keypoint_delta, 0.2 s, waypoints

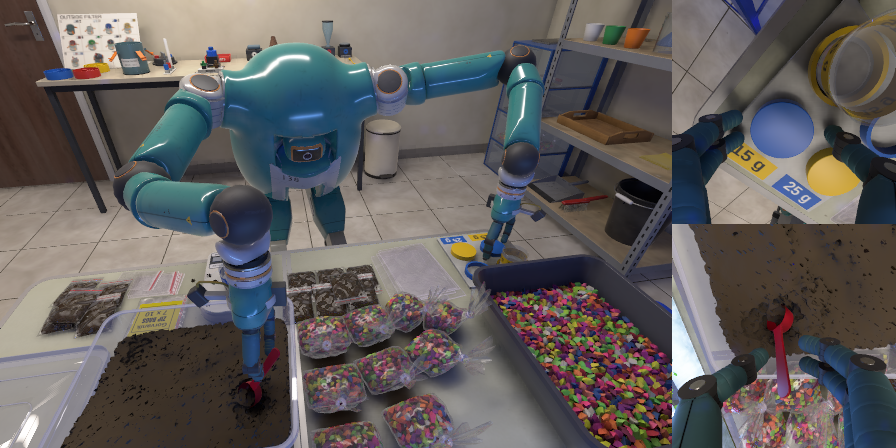R -116 459 319, -1 99 -15, -6 15 99, 28, tips 0 -23 145, 12 22 147, -12 22 147. L 398 551 710, 0 100 -1, -64 0 -77, 78, tips 0 48 146, 12 -47 147, -12 -47 147. Base. Camera 576, 0 56 83, 100 1 0

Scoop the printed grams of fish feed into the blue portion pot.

R522496507462493494460495484t500500500i500500500m500501500 L500500500497500497503500503t500500500i500500500m500500500 B500500500
